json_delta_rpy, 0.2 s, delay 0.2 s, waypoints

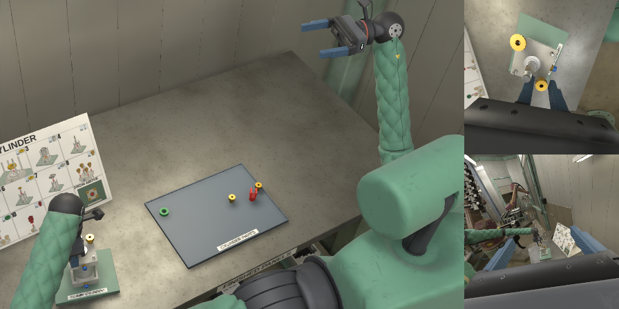R 731 -159 681, 7 99 -7, 100 -8 -6, 110. L 619 515 157, 0 -1 -100, -100 -5 0, 29. Base. Camera -383 644 1656, 60 -33 -73, -37 -92 12

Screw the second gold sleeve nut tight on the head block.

{"right": {"position": {"x": -0.7, "y": 0.5, "z": 0.2}, "rotation": {"roll": 0.1, "pitch": 0.0, "yaw": 0.0}}, "left": {"position": {"x": -0.3, "y": 0.5, "z": 0.5}, "rotation": {"roll": 0.5, "pitch": -0.4, "yaw": 29.0}}, "base": {"forward": 0.0, "left": 0.5, "turn_left": 0.0}}
